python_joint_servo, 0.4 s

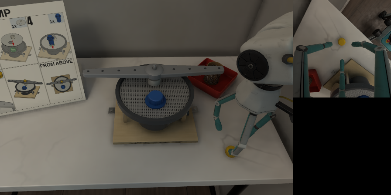R joints 45 83 -86 112 66 -55 -63, 360 -493 66, -1 0 -100, -18 98 0, 67, tips 0 -40 199, 34 20 199, -34 20 200. Torso joints 522. Base. Camera 65 -258 560, 66 -3 -75, -2 -100 1
arm.servo_j([0.779, 1.448, -1.509, 1.960, 1.149, -0.960, -1.105])
arm.gripper.move(0.067)
arm.move_thumb(0.000, -0.040, 0.199)
arm.move_index(0.034, 0.020, 0.199)
arm.move_middle(-0.034, 0.020, 0.200)
torso.move(0.522)
base.move(0.000, 0.000, 0.000)

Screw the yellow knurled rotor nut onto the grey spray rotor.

arm.servo_j([0.747, 1.444, -1.531, 1.923, 1.131, -0.903, -1.209])
arm.move_thumb(0.000, -0.041, 0.199)
arm.move_index(0.035, 0.020, 0.199)
arm.move_middle(-0.034, 0.020, 0.199)
